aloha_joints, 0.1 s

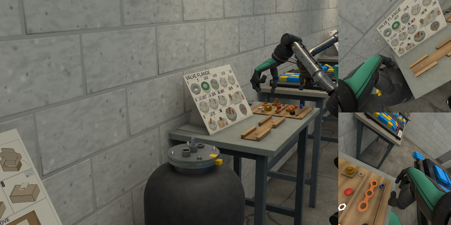R joints 126 31 -126 107 -91 97 -28, 479 -198 109, 6 0 -100, 9 -100 0, 15, tips 17 26 106, 17 68 108, 6 44 74, -10 40 66, -21 39 59. L joints 135 114 -96 137 81 -90 31, 340 398 232, -1 -1 -100, -99 -17 1, 44, tips 15 -17 125, 24 -76 125, 6 -77 125, -10 -40 66, -22 -39 60. Torso joints 251. Base. Camera -537 1783 567, 70 -67 -26, -70 -72 -3
[2.364, 1.987, -1.679, 2.392, 1.420, -1.574, 0.549, 0.46, 0.015, -0.017, 0.125, 0.024, -0.076, 0.125, 0.006, -0.077, 0.125, -0.010, -0.040, 0.066, -0.022, -0.039, 0.060, 2.208, 0.548, -2.194, 1.863, -1.585, 1.692, -0.483, 0.15, 0.017, 0.026, 0.106, 0.017, 0.068, 0.108, 0.006, 0.044, 0.074, -0.010, 0.040, 0.066, -0.021, 0.039, 0.059, 0.251, 0.000, 0.000, 0.000]

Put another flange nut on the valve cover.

[2.362, 1.988, -1.681, 2.386, 1.419, -1.570, 0.544, 0.46, 0.015, -0.017, 0.125, 0.024, -0.076, 0.125, 0.006, -0.077, 0.125, -0.010, -0.040, 0.067, -0.021, -0.040, 0.059, 2.205, 0.541, -2.193, 1.857, -1.583, 1.694, -0.483, 0.16, 0.017, 0.025, 0.107, 0.017, 0.069, 0.108, 0.006, 0.044, 0.074, -0.010, 0.040, 0.065, -0.021, 0.039, 0.059, 0.251, -0.001, -0.015, -0.011]
